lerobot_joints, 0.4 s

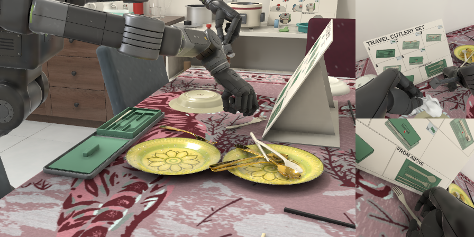R joints 84 7 -96 69 45 -84 101, 610 -31 774, -1 0 -100, 85 -53 0, 9, tips 17 29 106, 18 64 108, 7 44 74, -10 40 66, -21 39 59. L joints 93 50 -82 91 93 -52 31, 580 153 954, -13 -41 -90, -95 30 0, 0, tips 17 -39 125, 24 -50 126, 6 -45 125, -10 -43 56, -22 -42 51. Torso joints 227. Base. Camera 479 -1302 1197, -3 95 -32, 100 3 -1
{"right_j1.pos": 84.3, "right_j2.pos": 7.1, "right_j3.pos": -96.5, "right_j4.pos": 68.6, "right_j5.pos": 45.0, "right_j6.pos": -83.8, "right_j7.pos": 100.7, "right_grip.pos": 10, "right_thumb_x.pos": 17.3, "right_thumb_y.pos": 29.4, "right_thumb_z.pos": 106.2, "right_index_x.pos": 17.9, "right_index_y.pos": 63.7, "right_index_z.pos": 107.6, "right_middle_x.pos": 6.6, "right_middle_y.pos": 43.7, "right_middle_z.pos": 74.4, "right_ring_x.pos": -9.8, "right_ring_y.pos": 40.2, "right_ring_z.pos": 66.0, "right_little_x.pos": -21.5, "right_little_y.pos": 39.4, "right_little_z.pos": 59.2, "left_j1.pos": 93.3, "left_j2.pos": 49.6, "left_j3.pos": -82.1, "left_j4.pos": 91.0, "left_j5.pos": 93.5, "left_j6.pos": -52.2, "left_j7.pos": 30.6, "left_grip.pos": 0, "left_thumb_x.pos": 17.4, "left_thumb_y.pos": -39.2, "left_thumb_z.pos": 125.4, "left_index_x.pos": 24.4, "left_index_y.pos": -50.1, "left_index_z.pos": 125.6, "left_middle_x.pos": 5.5, "left_middle_y.pos": -44.6, "left_middle_z.pos": 124.5, "left_ring_x.pos": -10.4, "left_ring_y.pos": -42.9, "left_ring_z.pos": 56.1, "left_little_x.pos": -21.9, "left_little_y.pos": -41.7, "left_little_z.pos": 51.0, "t1.pos": 226.8, "forward.pos": 0.0, "left.pos": 0.0, "turn_left.pos": 0.0}

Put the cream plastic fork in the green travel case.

{"right_j1.pos": 83.2, "right_j2.pos": 0.0, "right_j3.pos": -93.9, "right_j4.pos": 54.9, "right_j5.pos": 45.8, "right_j6.pos": -89.1, "right_j7.pos": 106.6, "right_grip.pos": 10, "right_thumb_x.pos": 17.3, "right_thumb_y.pos": 29.2, "right_thumb_z.pos": 106.2, "right_index_x.pos": 17.8, "right_index_y.pos": 63.7, "right_index_z.pos": 107.6, "right_middle_x.pos": 6.6, "right_middle_y.pos": 43.8, "right_middle_z.pos": 74.5, "right_ring_x.pos": -9.9, "right_ring_y.pos": 40.3, "right_ring_z.pos": 65.6, "right_little_x.pos": -21.5, "right_little_y.pos": 38.8, "right_little_z.pos": 59.0, "left_j1.pos": 93.3, "left_j2.pos": 49.5, "left_j3.pos": -82.1, "left_j4.pos": 91.1, "left_j5.pos": 93.4, "left_j6.pos": -52.2, "left_j7.pos": 30.7, "left_grip.pos": 0, "left_thumb_x.pos": 16.1, "left_thumb_y.pos": -51.6, "left_thumb_z.pos": 121.2, "left_index_x.pos": 22.1, "left_index_y.pos": -43.1, "left_index_z.pos": 123.0, "left_middle_x.pos": 5.4, "left_middle_y.pos": -42.4, "left_middle_z.pos": 123.6, "left_ring_x.pos": -10.5, "left_ring_y.pos": -43.0, "left_ring_z.pos": 55.8, "left_little_x.pos": -21.3, "left_little_y.pos": -41.0, "left_little_z.pos": 51.2, "t1.pos": 226.8, "forward.pos": 0.0, "left.pos": -0.1, "turn_left.pos": 0.0}
